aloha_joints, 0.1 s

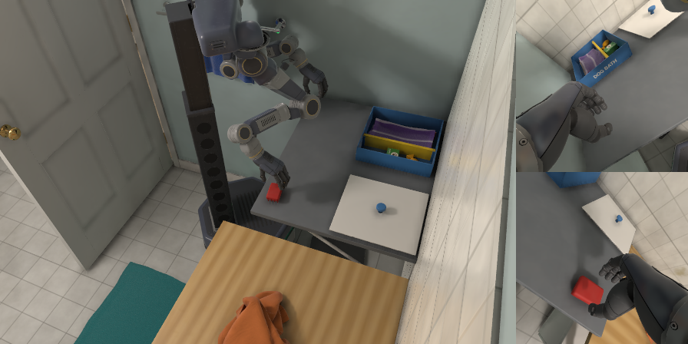R joints 11 34 136 122 11 -110 -117, 83 -411 79, -6 -6 -100, 86 -52 -2, 57, tips 15 11 125, 21 83 126, 4 83 125, -13 83 121, -27 86 110. L joints -46 1 12 113 9 -74 -7, 366 -38 123, 0 -10 -100, -73 68 -7, 26, tips 15 -26 124, 21 -68 125, 4 -68 125, -13 -68 122, -27 -70 109. Torso joints 702. Base. Camera -143 -1449 1275, 11 67 -73, 97 -24 -7
[-0.801, 0.021, 0.217, 1.965, 0.162, -1.288, -0.131, 0.28, 0.015, -0.026, 0.124, 0.021, -0.068, 0.125, 0.004, -0.068, 0.125, -0.013, -0.068, 0.122, -0.027, -0.070, 0.109, 0.188, 0.594, 2.368, 2.126, 0.194, -1.920, -2.040, 0.59, 0.015, 0.011, 0.125, 0.021, 0.083, 0.126, 0.004, 0.083, 0.125, -0.013, 0.083, 0.121, -0.027, 0.086, 0.110, 0.702, 0.000, 0.000, 0.000]

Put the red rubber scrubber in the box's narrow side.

[-0.801, 0.022, 0.217, 1.965, 0.162, -1.288, -0.131, 0.27, 0.016, -0.026, 0.124, 0.020, -0.067, 0.126, 0.004, -0.068, 0.125, -0.013, -0.068, 0.122, -0.027, -0.070, 0.109, 0.167, 0.605, 2.423, 2.065, 0.199, -1.850, -2.089, 0.69, 0.015, 0.007, 0.125, 0.021, 0.088, 0.125, 0.004, 0.088, 0.125, -0.013, 0.088, 0.121, -0.027, 0.090, 0.109, 0.702, 0.000, 0.000, 0.000]
